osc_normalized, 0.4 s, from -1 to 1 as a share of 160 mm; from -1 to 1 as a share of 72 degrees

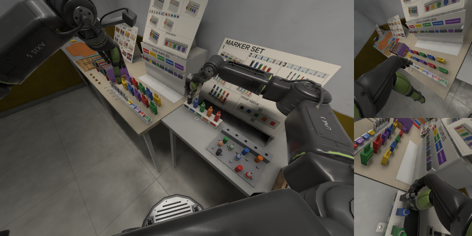R 612 -209 109, 0 0 -100, 94 34 0, 12, tips 14 33 124, 24 60 125, 6 61 125, -10 43 56, -22 42 51. L 555 99 300, 0 0 -100, -100 0 0, 96, tips 15 12 123, 21 -106 124, 4 -106 125, -13 -107 122, -28 -104 102. Base. Camera 100 -17 523, 64 -14 -75, -21 -98 0

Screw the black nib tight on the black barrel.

[0.002, 0.003, -0.001, -0.002, -0.002, -0.585, 1.00, 0.000, 0.000, 0.000, 0.000, 0.000, 0.000, 0.000, 0.000, 0.000, 0.000, 0.000, 0.000, 0.000, 0.000, 0.000, 0.000, 0.000, 0.000, 0.000, 0.000, 0.000, -1.00, 0.000, 0.000, 0.000, 0.000, 0.000, 0.000, 0.000, 0.000, 0.000, 0.000, 0.000, 0.000, 0.000, 0.000, 0.000, 0.000, 0.000, 0.000]
